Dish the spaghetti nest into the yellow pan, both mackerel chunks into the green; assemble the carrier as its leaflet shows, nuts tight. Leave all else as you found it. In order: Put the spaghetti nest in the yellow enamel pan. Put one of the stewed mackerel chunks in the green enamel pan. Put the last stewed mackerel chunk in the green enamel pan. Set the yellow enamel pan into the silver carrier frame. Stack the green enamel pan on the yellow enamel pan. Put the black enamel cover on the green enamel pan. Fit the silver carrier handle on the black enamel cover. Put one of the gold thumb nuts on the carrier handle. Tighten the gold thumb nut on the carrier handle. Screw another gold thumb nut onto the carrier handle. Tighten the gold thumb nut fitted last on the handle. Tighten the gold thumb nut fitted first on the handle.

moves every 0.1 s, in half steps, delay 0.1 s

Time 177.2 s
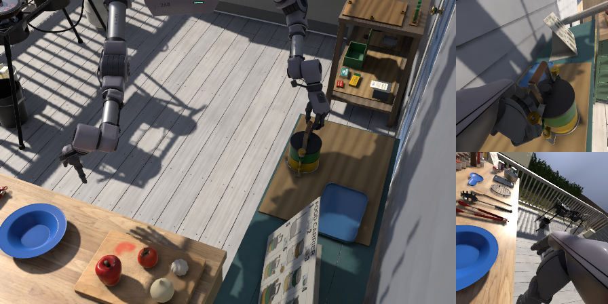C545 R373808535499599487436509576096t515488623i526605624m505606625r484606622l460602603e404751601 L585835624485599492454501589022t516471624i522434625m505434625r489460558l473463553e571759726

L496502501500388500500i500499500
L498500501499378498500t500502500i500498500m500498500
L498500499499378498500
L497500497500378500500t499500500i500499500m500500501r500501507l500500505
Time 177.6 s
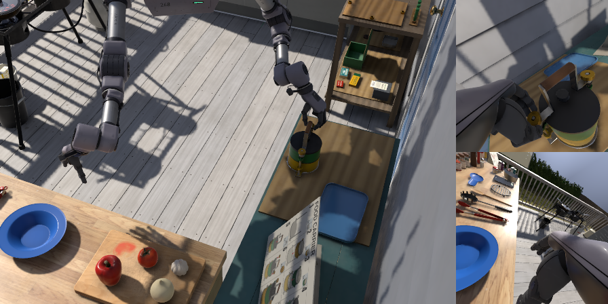C545 R373808535499599487436509576096t515488623i526605624m505606625r484606622l460602603e404752601 L585835624494598483405500530026t516474624i522432625m505433625r489459559l473463555e546781718

L497500497502380499500t499500500i500503501m500503501
L497500497502382499500i500503501r500500505
L497498497502420499500i500504500
Lt501493498i500501499m500503498
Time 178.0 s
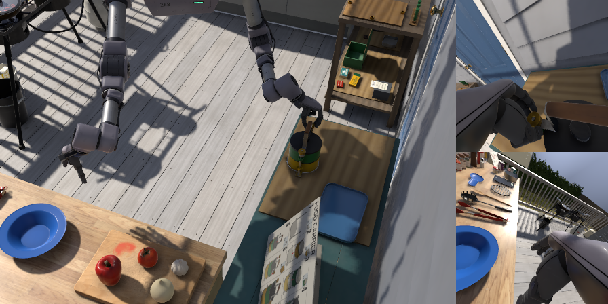C545 R373808535499599487436509576096t515488623i526605624m505606625r484606622l460602603e404752601 L585835623508598484413499451025t515474624i522434626m505434626r489460566l473463559e534789696

L501502502502530499500t501485496i500505498m500508496r500500497l500500498
L501502502502582499500t502482495i500506498m500509496
L503502503500614500500i499507498m500509497r500500497l500500497
L505500503500622500500t501483495i499508498m500510497r500500497
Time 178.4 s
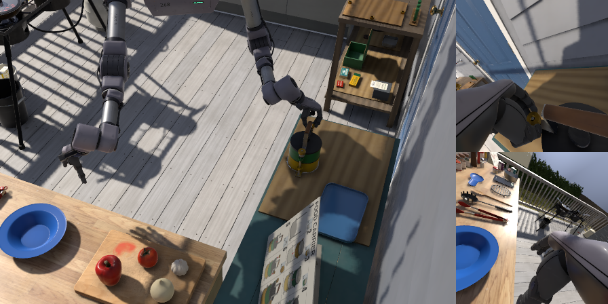C545 R373808535499599487436509576096t515488623i526605624m505606625r484606622l460602603e404751601 L585835623506598484405500469020t516470623i522435625m505435625r489460564l473463558e535788702

L503500503500624500500r500500497l500500498
L502500501500622500500t500482495r500500497l500500498
L502500501499622502500t500483495i500507498m500508497r500499497l500500498
L502500501499616502500t499485496i500506498m500507497l500500498
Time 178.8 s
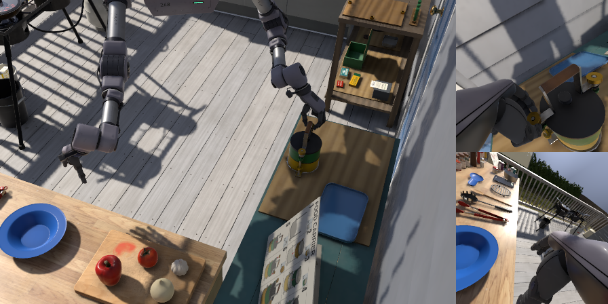C545 R373808535499599487436509576096t515488623i526605624m505606625r484606622l460602603e404751601 L585835624492599486414500551020t516471624i522436625m505436625r489460560l473463555e554774723

L502500501498580501500t500494498i500503499m500504499r500501500l500500499
L501500502498534501500t500501500i500501500m500501500r500501502l500500501
L498502501501472502500i500499500m500500499
L498502501501420502500t500501500m500500499
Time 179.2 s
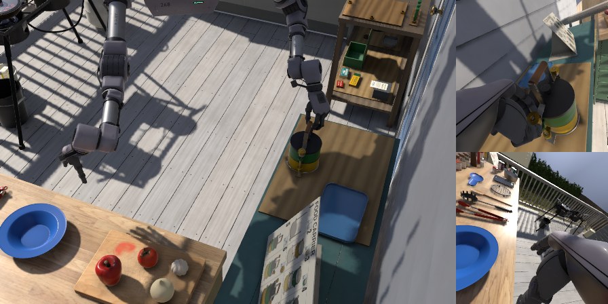C545 R373808535499599487436509576096t515488623i526605624m505606625r484606622l460602603e404751601 L585835624485599492455501589021t516471624i522434625m505435625r489460559l473463554e571759726

L496502501500390500500t500501500m500499500
L498500501499380498500t500502500i500499500m500499500
L498500499499378498500i500498500m500498500
L498500499500378500500t499501500m500501500r500500505l500500504
